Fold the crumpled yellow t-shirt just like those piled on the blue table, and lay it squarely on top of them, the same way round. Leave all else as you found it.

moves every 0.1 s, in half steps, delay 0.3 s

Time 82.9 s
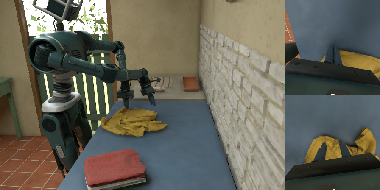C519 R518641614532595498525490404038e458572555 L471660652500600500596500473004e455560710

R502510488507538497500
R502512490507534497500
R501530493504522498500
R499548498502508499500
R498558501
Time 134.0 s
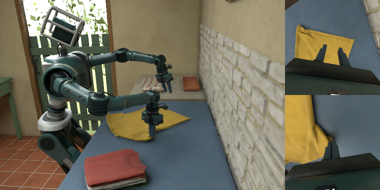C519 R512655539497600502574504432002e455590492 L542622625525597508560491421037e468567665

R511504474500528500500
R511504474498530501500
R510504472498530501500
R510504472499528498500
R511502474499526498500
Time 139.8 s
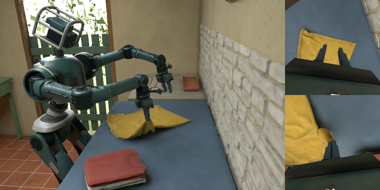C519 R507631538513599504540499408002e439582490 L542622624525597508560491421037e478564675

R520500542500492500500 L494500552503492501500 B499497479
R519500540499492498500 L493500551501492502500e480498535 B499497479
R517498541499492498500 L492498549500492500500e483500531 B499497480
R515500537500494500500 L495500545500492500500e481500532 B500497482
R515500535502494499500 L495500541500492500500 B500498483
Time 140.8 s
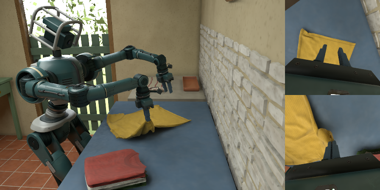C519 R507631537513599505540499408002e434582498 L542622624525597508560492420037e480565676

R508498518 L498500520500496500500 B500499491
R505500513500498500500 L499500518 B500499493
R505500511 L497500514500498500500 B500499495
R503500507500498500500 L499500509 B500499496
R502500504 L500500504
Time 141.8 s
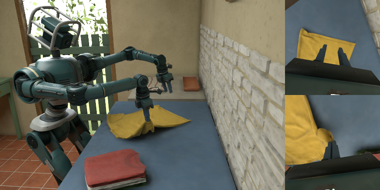C519 R507631537513599505540499408002e432581501 L542622624525596508560491420037e480567676

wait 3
L517518480504500498500
L536536457506502498497
L544544445507502497500
L545542447507502495500
L544542449507502495500
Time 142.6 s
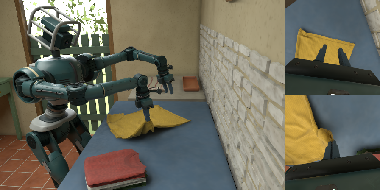C519 R506631537513599505540499408002e432581501 L545625621525596510560492420037e481567674

L546542448507502495500
L545542447508502494500
L543542447508502494500e520520413
L543542447507504495500e515524411
L546542448507504495500e510532405
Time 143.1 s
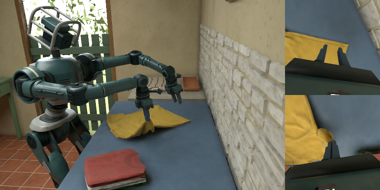C519 R507631537513599505540499408002e432581501 L557636607529594516558496419034e490571655

L546542448507502495500
L541538453507502495500
L524524470
L509508490502500499500
hold
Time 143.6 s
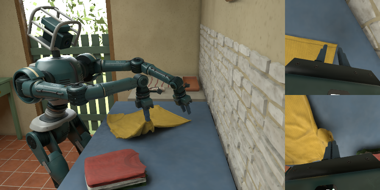C519 R507631537513599505540499408002e432581501 L569647593533592521556499417034e493579630

hold
L501502497
L502514499
L500528500
L501534502
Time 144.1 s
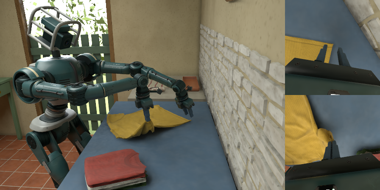C519 R507631537513599505540499408002e432581501 L571649590534591523556500417034e492583620

L498536501
L498536501
L499534498
L500520500
L500508500
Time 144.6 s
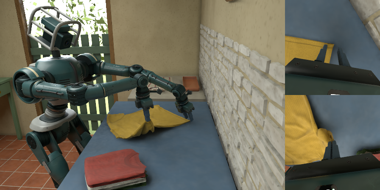C519 R507631537513599505540499408002e432581501 L571656590534591523556500417034e491588618

hold
hold
L497508503500500500491
L494508507500500500483
L492508508
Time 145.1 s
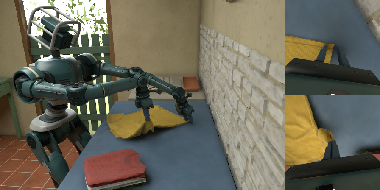C519 R506631537513599505540499408002e432581501 L571659590534591523556500417034e491591616

L494508507498500501487
L494508507
L495508509498500501495
L493508509
L493508509
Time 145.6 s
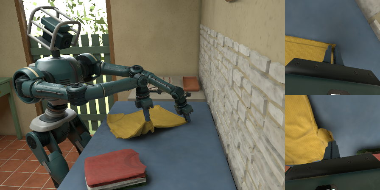C519 R506631537513599505540499408002e432581501 L570659592534591523556500417008e492589620

hold
hold
hold
R501500502500498500500 L498506505
R500496506500492500500 L497496508501498502500
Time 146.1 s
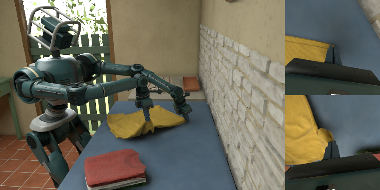C519 R506631537513599505540499408002e432581501 L569659593534591522556499417003e492588624

R498490512500484500500 L496484510501496502500
R495486515498480501500 L495472509499496503500
R494486516497480499500 L492468508499496503500
R492486516499484498500 L491470510497496503500e504474520
R488486518500490500500 L490476513497498503500e502472525
R483486520498492501500 L491476515497500503500
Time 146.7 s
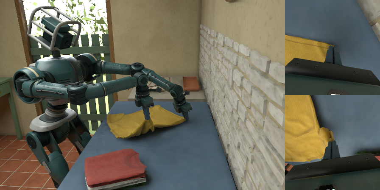C519 R506630539513599505549499413002e432580502 L568657595533592523558500418003e493586627

R481486523497490499500 L489478515498500505500
R481488523499488498500 L487480516498500505500
R480490526500488500500 L484484518497500503500
R477490529498488501500 L484486520497500503500
R478490531498488501500 L485488521497500503500
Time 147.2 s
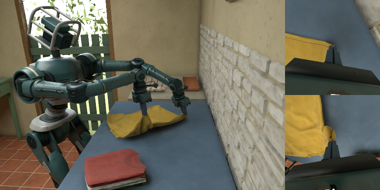C519 R503626544513599505557497418002e432578501 L565650598530593521559500419003e494579633

R476494532500486500500 L484490520497500503500
R473496533499486498500 L484494520497500503500
R472498536497484499500 L486498519498500505500
R473498533498484501500 L488498518498500505500
R483500522 L491500510
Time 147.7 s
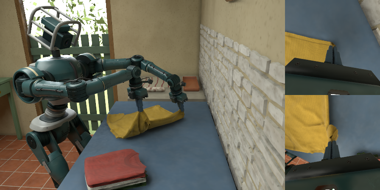C519 R497623552513599506567496426002e432577501 L561646603527595519559500419003e493576642

hold
R500500500500500500500
hold
L500500500
hold
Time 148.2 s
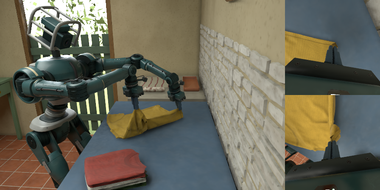C519 R492623558512599506574495433002e432577502 L558646607524596517559500419003e492576647

R492502508500496500500 L497500503
R483506520500492500500 L495502509498500501500
R478508531500488500500 L493504514497500503500
R477510533500486500500 L493504514
R475510532500486500500 L492504512499500503500
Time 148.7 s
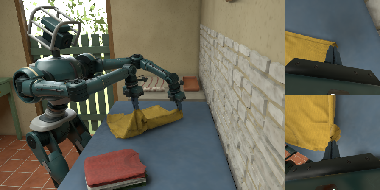C519 R491623559512599506575495434002e432577502 L558646607524596517559500419003e492576648

R474510531502488499500 L492504512499500503500
R476512530500488500500 L492506512497500503500
R477518529500488500500 L492508512
R479522528500486500500 L491508510499500503500
R479524526500488500500 L491508510499500503500
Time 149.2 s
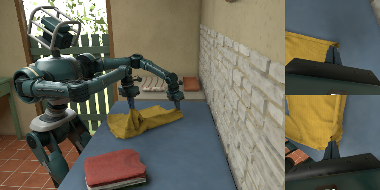C519 R485625566512599507581494442002e433579503 L556647610522596516558500419003e492576652

R479524526497488499500 L491510510497500503500
R479524526497488499500 L492510512
R480526526499486498500 L493510509499500503500
R483530520499488498500 L494510507
R484532520500488500500 L496510506498500501500
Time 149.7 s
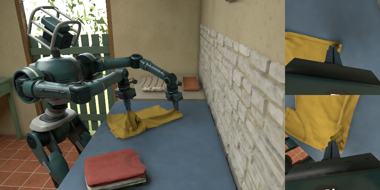C519 R479631574512599508587494452002e434581506 L554649613519597514558500419003e491577655

R486534519498488501500 L494510507
R486534519497486499500 L494510507498500501500
R485534517499488498500 L496510506
R485538517499486498500 L496512506
R488546514497484499500 L495516504501500502500
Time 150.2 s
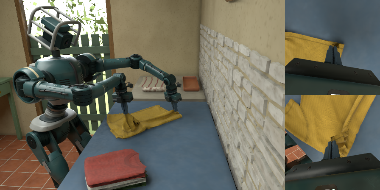C519 R475639580511599508592492463002e435585508 L552652615518598513558500419003e490578658

R490552513497484499500 L495518504
R489554511499484498500 L495518504
R493540509500488500500 L497514503e499498503
L499506503
hold
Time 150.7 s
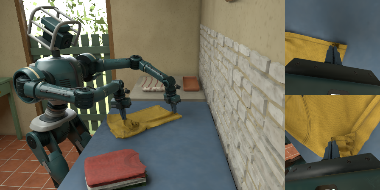C519 R471651584512599507596491475002e435590511 L551656617517598512559500419003e490579658

hold
hold
R497500499
R491494495
R485488491
R483484490
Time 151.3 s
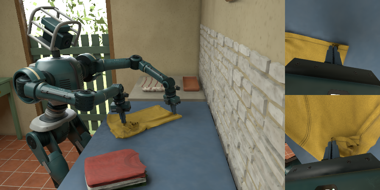C519 R470656585511599508598491480002e435593512 L551657617517598512558500419003e490579659

R481486491
R480496489
R481508486
R481514486
R483514485
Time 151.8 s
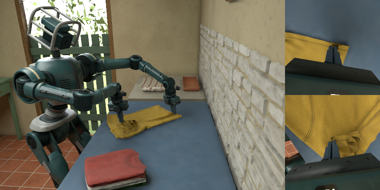C519 R467653584511599508598490480002e434591509 L551657617517598512558500419003e490579659

R490508491
hold
R498500501
hold
hold
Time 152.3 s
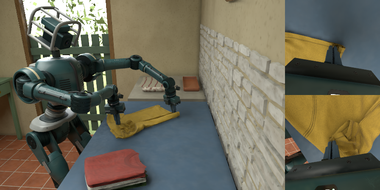C519 R462655580511599508598490480002e432593505 L551657617517598512558500419003e490579659

hold
R507502506 L500502500
R512504512 L500504500
R511504517 L500506500
R511504517500500500506 L500506500500500500507
R507504512 L497502503
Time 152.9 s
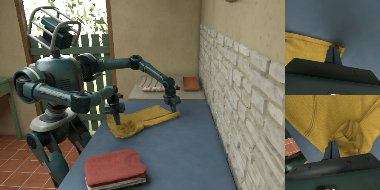C519 R463656581511599508598490480002e432593505 L551657617517598512558500419003e490579659

R501502508499500498508 L496500506500500500514
R495500504 L494500507
R495498504500500500506 L494500507500500500510
R495500504 L495500509
R496500506500500500505 L495500509500500500507
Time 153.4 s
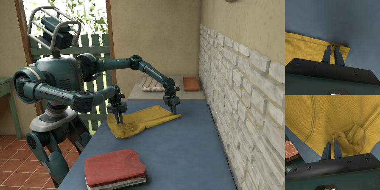C519 R465657584511599508598490480014e434593509 L550658618517598512558500419018e489580659

R496498506 L494498507
R496496506500500500505 L494496507500500500506
R496496506 L494496507
R496492506 L493492509
R496470506 L493468509
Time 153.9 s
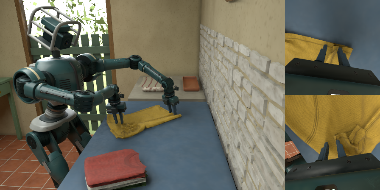C519 R464656585512599507598490480025e434593510 L549658620517598512558500419034e489579662

R495446504 L493442509
R495434504 L495428509
R495438504 L494434507
R498462505 L495460504e492480512
R501488502 L499486503
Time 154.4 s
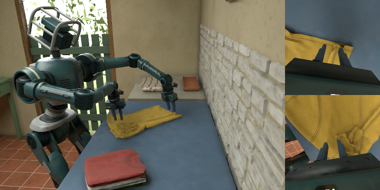C519 R463650587512599508598490480030e435590511 L547651622517598512559500419040e487577666

hold
hold
R515484505503512501500 L495480515500498500500
R529466512503524503500 L493458529500498500497
R537458517503528503500 L491446536499498498500
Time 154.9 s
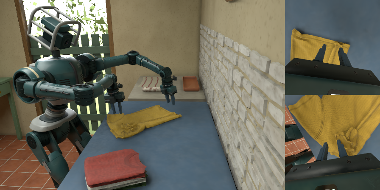C519 R462641588512599507598490480030e435586511 L546642623517598512558500419040e485573668

R537458517503528503500 L489448537500498500500
R537460515503528503500 L491448536
R537460515503528503500 L491448536500498500500
R537460517503530501500 L491448536
R537460515503530501500 L491450536500498500500
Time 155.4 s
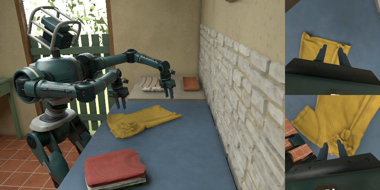C519 R469633591511599508592493462030e437582516 L544632630517598512560500420037e481571675

R537460515503528503500 L491448536501498502500
R535462516505526502500 L491452534501498502500
R522476510503516501500 L494470522
R508492503500506500500
hold
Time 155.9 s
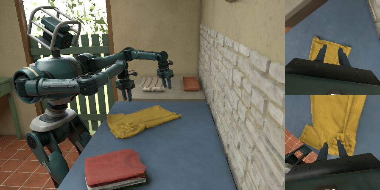C519 R479623595510599508579497439030e438577524 L542618640517598512561500421037e476569682

hold
hold
hold
R498516494498488501503
R495532487496474502504
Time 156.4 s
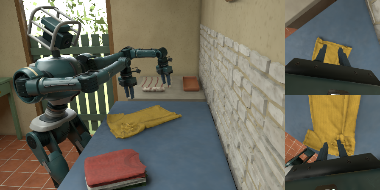C519 R482620596510599508574498433030e439575526 L541615642516598513561500421037e475569684

R493538483496468502500
R493538483494470502500
R492538486494470502500
R492538486494468502503
R494536485497468503500
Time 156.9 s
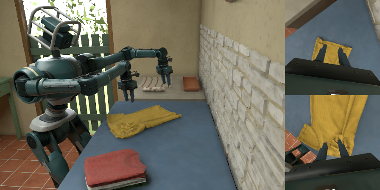C519 R481626593508599508585497447034e438578525 L541615642516598513561500421037e475569683

R494536485495470504500
R494536485494470502500
R494538485494470502504
R493538483497470503500
R493538483497468503500
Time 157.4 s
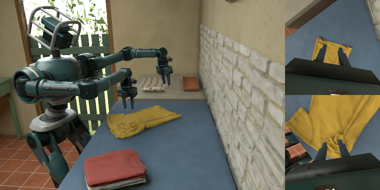C519 R479636590504600504596498473037e438582522 L541615642516598513561500421037e475569683

R494536485494468502500
R495534487494472502500
R496522491496482502500
hold
hold
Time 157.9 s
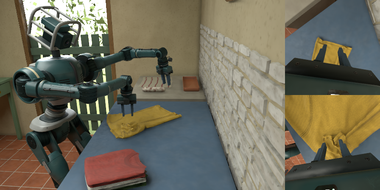C519 R477646586500600501600500502041e438587521 L541615642516598513561500421037e475569683

hold
hold
R499516498
R501532497
R500540496
R501538497
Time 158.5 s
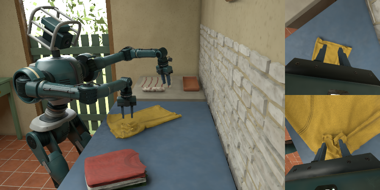C519 R477648585500600500600500507041e437588521 L541615642516598513561500421037e475569683

R500538496
R499536498
R499524498e496520500
hold
hold
